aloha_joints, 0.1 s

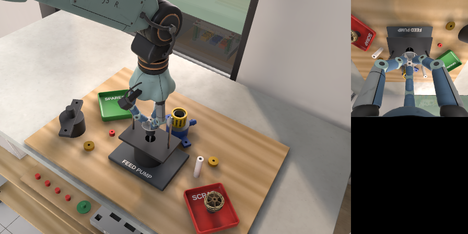R joints 21 16 97 5 56 -75, 444 -170 161, 1 -1 -100, 61 79 0, 13, tips 0 -14 146, 13 7 146, -12 7 146. Torso joints 166. Camera -19 -392 689, 67 24 -71, 41 -91 9
[0.366, 0.275, 1.698, 0.079, 0.978, -1.317, 0.09, 0.000, -0.014, 0.146, 0.013, 0.007, 0.146, -0.012, 0.007, 0.146, 0.166]

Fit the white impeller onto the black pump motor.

[0.362, 0.307, 1.729, 0.082, 0.914, -1.319, 0.00, 0.000, -0.009, 0.144, 0.008, 0.004, 0.143, -0.006, 0.002, 0.142, 0.166]
